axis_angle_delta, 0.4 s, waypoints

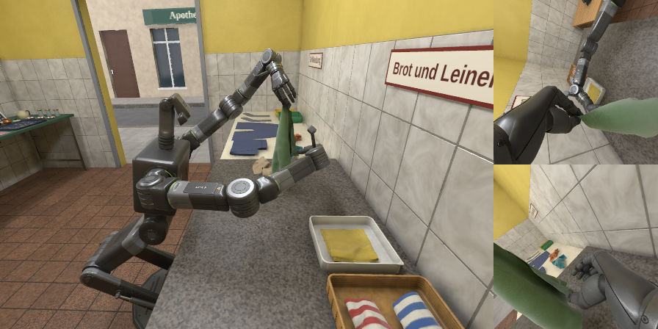R 645 23 218, -45 83 -34, 88 47 0, 30, tips 15 24 124, 21 69 126, 4 69 126, -13 70 121, -28 72 109. L 576 72 412, 49 -15 -86, 29 96 0, 0, tips 12 -45 124, 22 -49 125, 6 -53 126, -13 -47 121, -28 -49 109. Base. Camera 381 -968 604, 1 91 -41, 100 -3 -3

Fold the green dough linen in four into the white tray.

right position: 0.0 0.0 0.0; gripper: 3.0; thumb: 0.0 -0.1 0.1; index: 0.0 0.0 0.0; middle: 0.0 0.0 0.0; ring: 0.0 0.0 0.0; little: 0.0 0.0 0.0
left position: 0.0 0.0 0.0; rotation: 0.89 -0.12 -0.43 0.1; gripper: 0.0; thumb: 0.8 -3.2 -1.8; index: -0.4 2.0 -0.9; middle: -0.1 1.2 -0.6; ring: 0.0 0.0 0.0; little: 0.0 0.0 0.0
base: 0.0 0.0 0.0
